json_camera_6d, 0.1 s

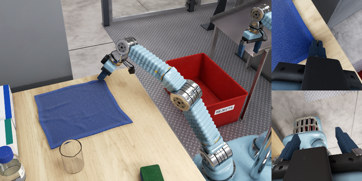R 600 -205 1512, -1 77 64, 93 -23 30, 94. L -160 -61 1319, -55 56 62, 33 -53 78, 2. Camera 1719, 1 -77 -64
{"right": {"position": [0.600, -0.205, 1.512], "rotation": [-0.379, -0.594, 0.710, 0.925, -0.232, 0.300], "gripper": 0.094}, "left": {"position": [-0.160, -0.061, 1.319], "rotation": [-0.766, -0.633, -0.111, 0.328, -0.533, 0.780], "gripper": 0.002}}

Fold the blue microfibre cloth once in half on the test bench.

{"right": {"position": [0.600, -0.205, 1.512], "rotation": [-0.379, -0.595, 0.709, 0.925, -0.232, 0.301], "gripper": 0.094}, "left": {"position": [-0.158, -0.077, 1.299], "rotation": [-0.789, -0.583, -0.193, 0.246, -0.587, 0.771], "gripper": 0.000}}
